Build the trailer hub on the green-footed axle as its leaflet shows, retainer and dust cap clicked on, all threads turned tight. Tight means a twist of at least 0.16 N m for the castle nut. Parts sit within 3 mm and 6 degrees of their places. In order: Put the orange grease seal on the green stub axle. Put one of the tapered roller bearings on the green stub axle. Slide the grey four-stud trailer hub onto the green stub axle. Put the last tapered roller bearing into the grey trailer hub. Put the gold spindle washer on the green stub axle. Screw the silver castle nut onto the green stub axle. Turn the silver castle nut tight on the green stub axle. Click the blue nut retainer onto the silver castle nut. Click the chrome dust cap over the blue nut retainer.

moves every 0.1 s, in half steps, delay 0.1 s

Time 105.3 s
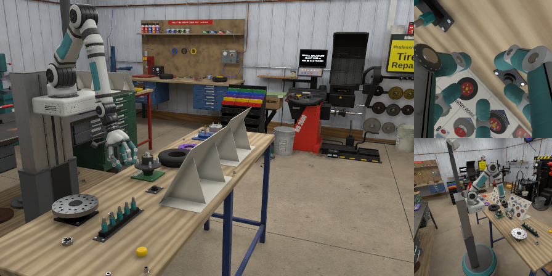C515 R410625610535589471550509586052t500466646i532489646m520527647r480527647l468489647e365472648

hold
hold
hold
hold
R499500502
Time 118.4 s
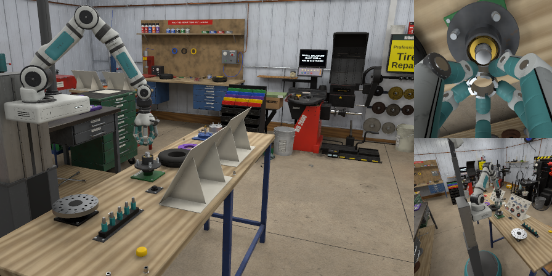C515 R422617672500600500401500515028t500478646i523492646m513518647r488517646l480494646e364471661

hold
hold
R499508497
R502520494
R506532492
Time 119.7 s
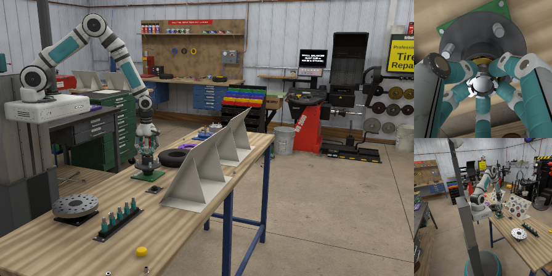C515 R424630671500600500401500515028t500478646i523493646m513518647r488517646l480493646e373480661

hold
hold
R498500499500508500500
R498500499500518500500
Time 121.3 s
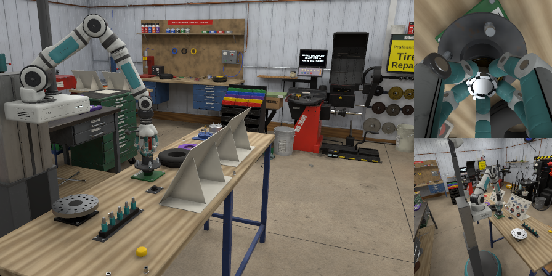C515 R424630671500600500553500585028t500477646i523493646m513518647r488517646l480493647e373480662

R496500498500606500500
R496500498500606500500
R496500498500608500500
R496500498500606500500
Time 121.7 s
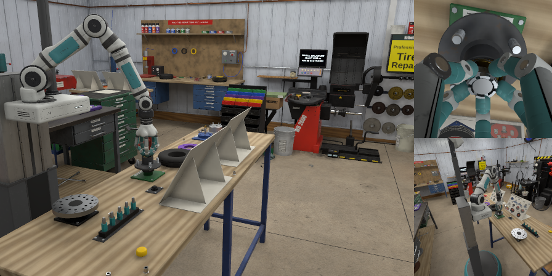C515 R424631671500600500598500521028t500477646i523493646m513518647r488517646l480493647e373480662

R496500498500606500500
R496500498500606500500
R496500498500606500500
R496500498501606498500
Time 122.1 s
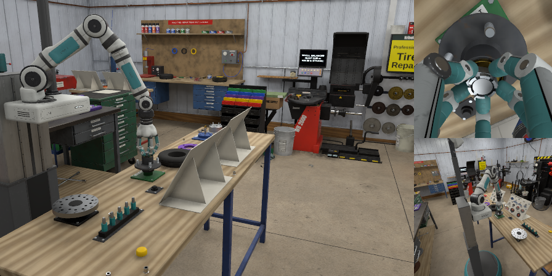C515 R424631671500600500583500445028t500477646i523493646m513518647r488517646l480493647e373480661

R496500498501608498500
R496500498500608500500
R496500498500606500500
R496500500500606500500
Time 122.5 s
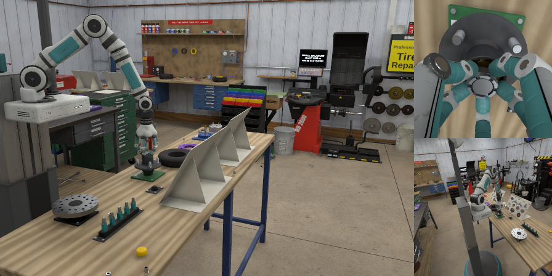C515 R424631670500600500519500402028t500477646i523493646m513518647r488517646l480493647e373480661

R496500500500606500500
R497500501500606500500t501514493i482508490
R497500501500606500500
R498500499500606500500
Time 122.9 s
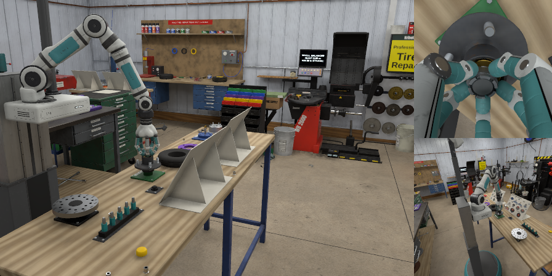C515 R424631671500600500435500424028t500478646i523493646m513518647r488517646l480494647e373480661

R498500499500594500500t501513493
R498500499500578500500
R498500499500548500500
R498500499501518498500
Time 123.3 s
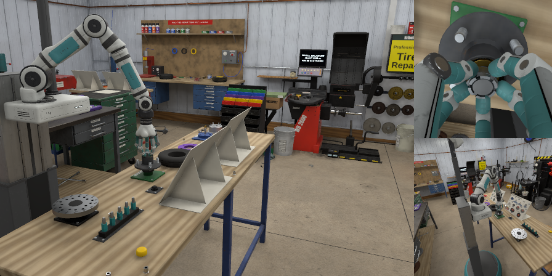C515 R424631671500600500407500463028t500478646i523493646m513518647r488517646l480494647e373480661

hold
R498498499500500500500
hold
hold
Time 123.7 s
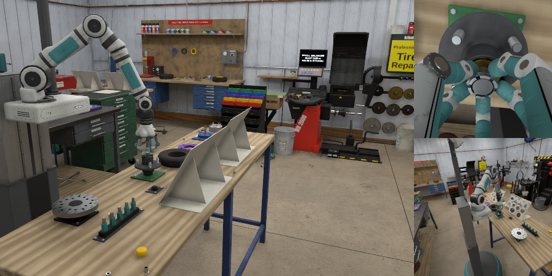C515 R424631671500600500407500463028t500478646i523492646m513518647r488517646l480494647e373480661

R498498499500496500500t501511495i485507492m492484491r507490494l513502494
R498498499500492500500t500505498i493503497m497493497r503496498l505501498
R498498499500482500500t500499500i500500501m501500500r500501500l500501500
R498498499501468498500i501500500l499500500
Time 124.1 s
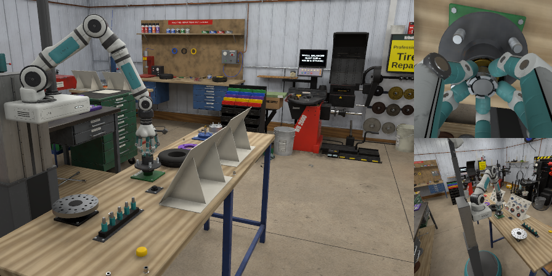C515 R424631671500600500411500454031t500476647i524492647m514520647r487519647l478493647e373480662

R498498499501442498500t500499500m501500500
R498498499500420500500i501500499r500500499l499499499
R498498499500406500500t500498499i502499499m501500499r499501499l498499499
R498498499500398500500t500496500i504498500m503502499r498504500l495499500
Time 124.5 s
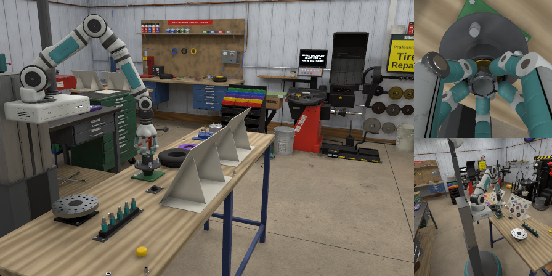C515 R424631671500600500446500416034t500476646i525492646m515520648r485520647l477492646e373480662

R499498497500396500500i503499500r499503499l495499500
R496498498500396500500i501500500m502502500
R496498498500396500500m501502500r499502500
R496498498500396500500t500499500
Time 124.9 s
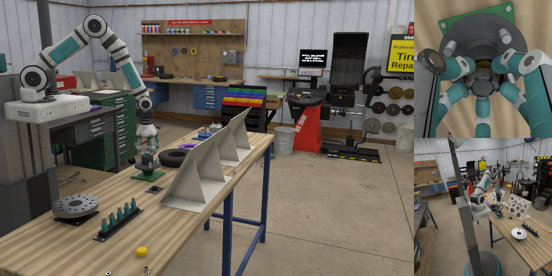C515 R424631671500600500521500402040t500472646i527491646m517522647r484523646l473491646e373480662

R498498499500398500500m500501500
R496500498502398501500i500500501
R496498498502396501500
R498498499500396500500
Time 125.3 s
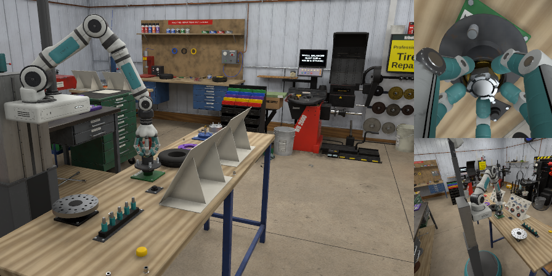C515 R424631671500600500583500444041t500471646i527491647m517523647r483523646l472491646e373480661

R498498499500396500500
R496498498500396500500
R496498498500398500500
R498498499500398500500
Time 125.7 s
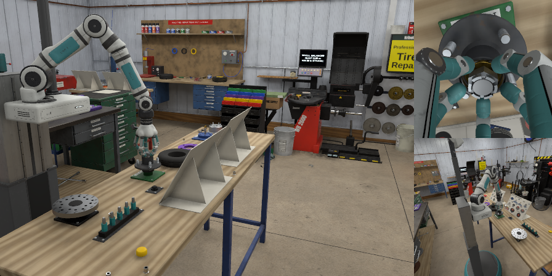C515 R424631671500600500598500519041t500471646i527491647m517523647r483523646l472491646e373480661

R498498499500396500500
R496498498500396500500
R496498498501396498500
R498498499501396498500
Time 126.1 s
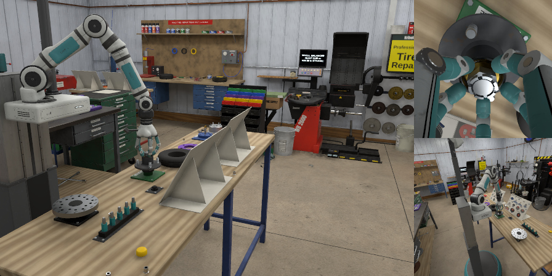C515 R424631671500600500557500582041t500471646i527491647m517523647r483523646l472491646e373480662

R498498499500398500500
R498498499500398500500
R496498498500396500500
R496498498500396500500
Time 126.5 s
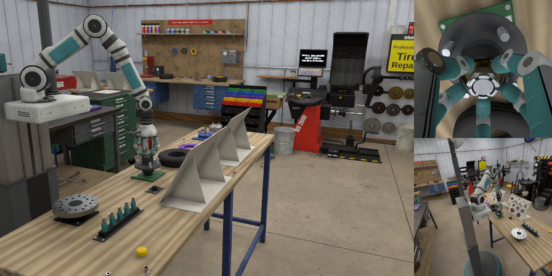C515 R424631671500600500483500599041t500471646i527491647m517523647r483523646l472491646e373480661

R496498498500396500500
R496498498500396500500
R496498498500396500500
R498498499500398500500
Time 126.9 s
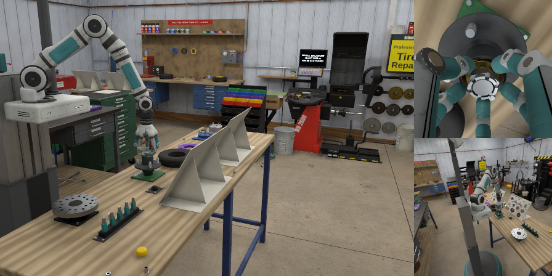C515 R424631671500600500419500558041t500471646i527491647m517523647r483523646l472491646e373480662

R498498499501408498500
R498498499501422498500
R496498498500448500500
R496498498500478500500
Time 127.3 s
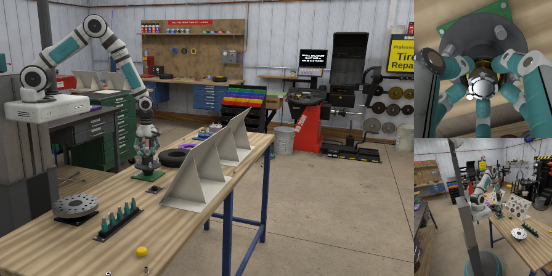C515 R424631671500600500400500505041t500471646i527491647m517523647r483523646l472491646e373480662

hold
hold
R498496499500504500500t500502500i497501500m498498500r500499500l502500500
R498496499500506500500t500505500i494502500m497496500r502496500l505501500
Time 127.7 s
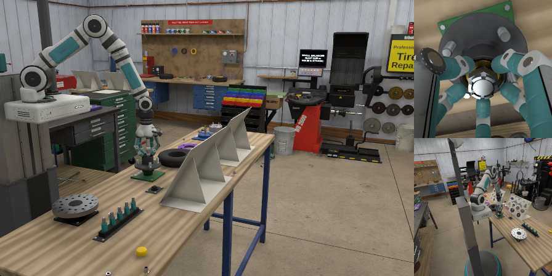C515 R424631671500600500400500504041t500472646i527491647m517523647r483523646l473491646e373480662

R498498499500506500500
R496498498500508500500t500505500i494502499m497496499r503496500l505502500
R496498498500510500500t500505500i494502499m496496500r503496500l505502500
R498498499500514500500t500505500i499500499m499500500r500501500l505502500
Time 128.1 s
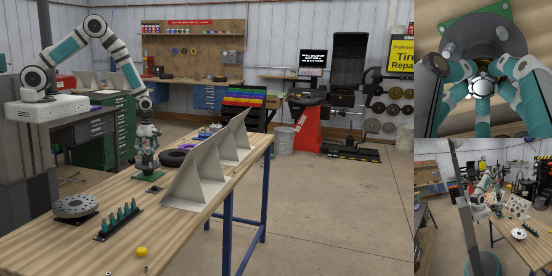C515 R424631671500600500400500510032t500477647i522493647m514519647r485520647l477493647e373480662

R498498499500524500500t500503498i494502497m497496497r503496497l505501497
R496500498500536500500t500507495i488505493m492490493r507489493l511503493
R496498498500554500500t500511493i481507490m487484489r511483490l516505490
R496496498501572498500i482507490r511485491l516505491
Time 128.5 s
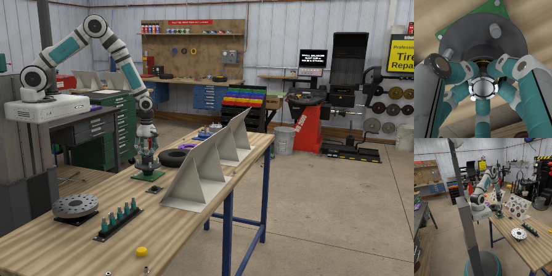C515 R424631671500600500407500536029t500479646i520493646m514518646r485518646l479493646e373480662

R496496498501588498500
R497496501500600500500m488486491r512487492
R497496501500604500500
R498496499500606500500m488487491r512488492
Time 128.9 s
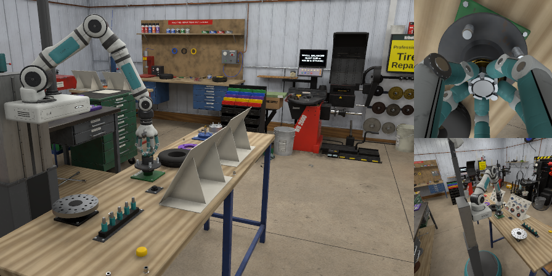C515 R424631671500600500453500588029t500479645i520493646m514518646r485518646l479493646e373480662

R498496499500606500500
R498496499500606500500
R498496499500606500500
R498496499500606500500
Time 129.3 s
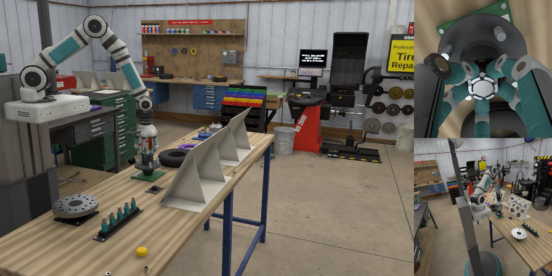C515 R424631671500600500531500595029t500479645i520493646m514518646r485518646l479493646e373480661

R498496499500606500500i483508491m487487491r513488492
R498496499498606499500
R498496499498606499500
R498496499500606500500
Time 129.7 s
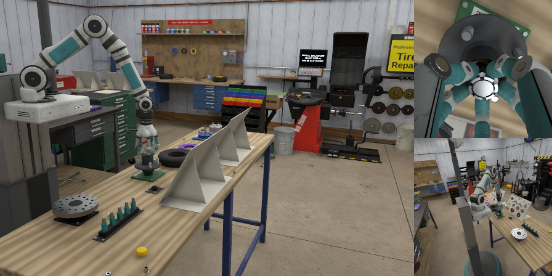C515 R424631671500600500589501545029t500479645i520493646m514518646r485518646l479493646e373480662

R498496499501606498500
R498496499500606500500
R498496499500606500500i483509490r514489491
R498496499500606500500
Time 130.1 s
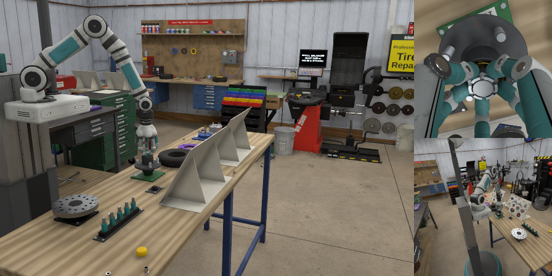C515 R424631671500600500595500468029t500479645i520493646m514518646r485518646l479493646e373480662

R498496499500606500500
R498496499500606500500
R498496499500606500500
R498496499500604500500m486487490
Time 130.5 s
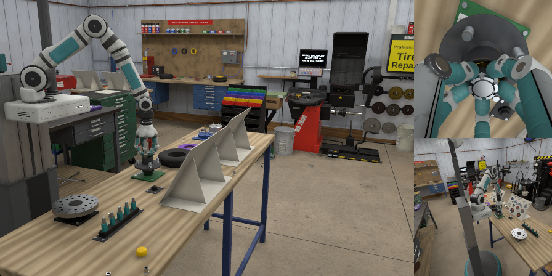C515 R424631671500600500543500410029t500479645i520493646m514518646r486518646l479493646e373480662

R498496499500604500500
R498496499500606500500
R496496498500606500500
R496496498500606500500
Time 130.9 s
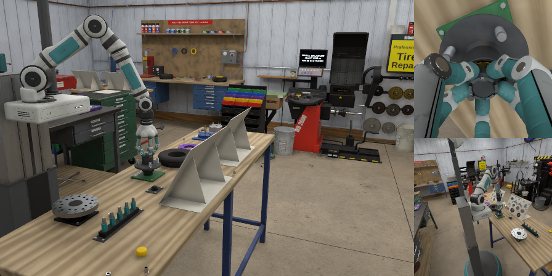C515 R424631671500600500467500406029t500479645i520493646m514518646r485519646l479493646e373480662

R496496498500606500500
R496496498500594500500
R496496498500578500500
R496496498500548500500m486488491r515488491
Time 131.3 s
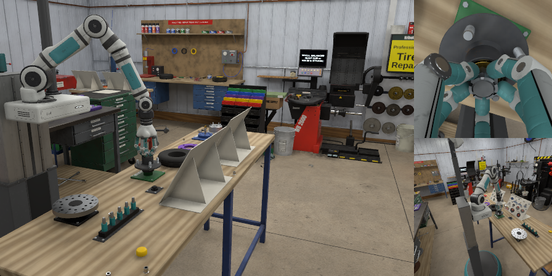C515 R424631671500600500414500449029t500479645i520493646m514518646r485519646l479493646e373480661

R496496498500518500500
hold
Rt500509496m485487490r515489491
Rt500508496i486508491m488488491r512489492l513504493
R496496498500498500500t500503498i494503497m495495497r506496497l506502497
R496494498500494500500t500500499i500500501m500501500r500500501l499500500
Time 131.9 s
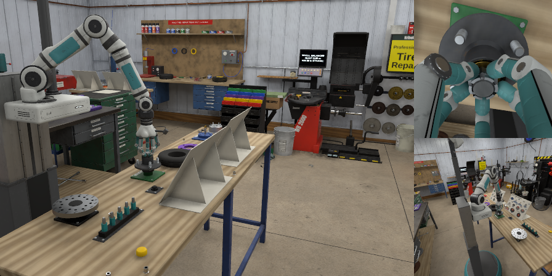C515 R424631671500600500410500456029t500479646i520493646m514518646r485519646l479493646e373480662

R496494498501484498500t500499500i501500500r500501500
R496494498501474498500m500501500r500501500
R496496498500450500500t500499500i500500499l499500500
R496496498500422500500t500498499i502499499m502502499r500502499l498500499
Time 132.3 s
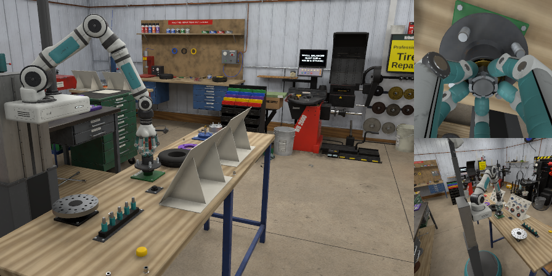C515 R424631671500600500418500442033t500477646i522493647m515520647r484520647l477492646e373480661

R496498498500404500500t500496499i504498499r498503499l497500499
R496498498500398500500m502502500l497500499
R498498499500394500500t500498500r499501500l498500500
R498498499500394500500t500500501
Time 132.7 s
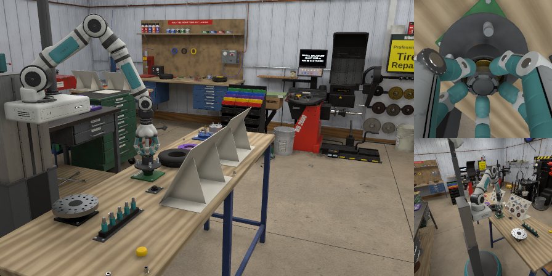C515 R424630671500600500486500401039t500473645i526491646m517522646r482523646l474492645e373480661

R498498499500394500500t500499501i502500501m500501501
R498498499500392500500r500500501l499500501
R496498498500392500500m500501500
R496498498500394500500t500499501
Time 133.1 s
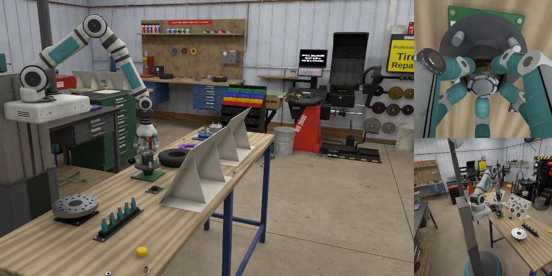C515 R424631671500600500554500416040t500472646i527491647m517523647r483523646l473492646e373480662

R498498499500394500500
R498498499500392500500r501501500
R496498498500392500500
R496498498500394500500
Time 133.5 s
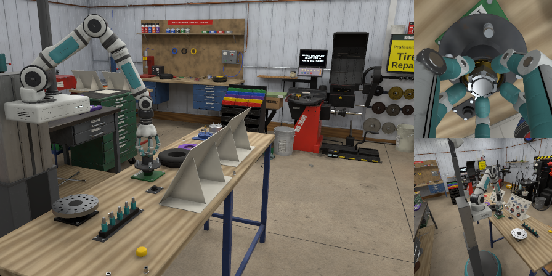C515 R424631671500600500598500480041t500471647i527491647m517523646r483523647l473492646e373480662

R498496499500394500500
R498498499500394500500
R498498499500392500500
R496498498500392500500
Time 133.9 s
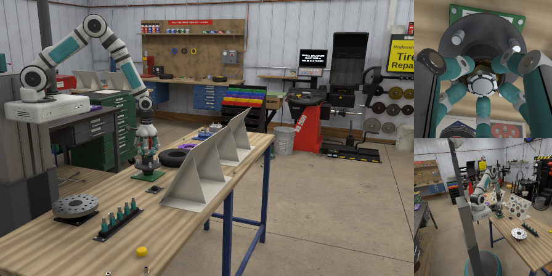C515 R424631671500600500583500556041t500471647i527491647m517523646r483524647l473492646e373480662

R496498498500394500500
R496498498500394500500
R498498499500394500500
R498498499500394500500
